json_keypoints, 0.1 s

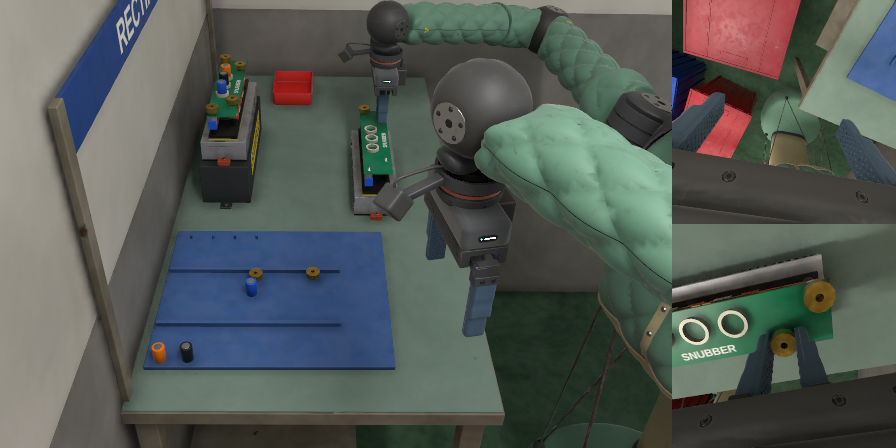R 456 -605 117, 1 -1 -100, -18 -98 0, 22. L 607 208 368, 0 0 -100, 0 -100 0, 110. Base. Camera 853 728 876, -17 -77 -61, -98 21 2
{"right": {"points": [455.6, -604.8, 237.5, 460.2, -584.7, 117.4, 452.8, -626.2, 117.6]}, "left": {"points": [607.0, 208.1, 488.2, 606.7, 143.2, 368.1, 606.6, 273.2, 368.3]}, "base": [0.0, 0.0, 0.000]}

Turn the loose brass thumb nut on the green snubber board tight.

{"right": {"points": [455.9, -603.7, 236.7, 462.1, -596.2, 116.7, 450.5, -612.8, 116.7]}, "left": {"points": [606.6, 207.9, 488.2, 606.4, 143.0, 368.2, 606.3, 273.0, 368.2]}}
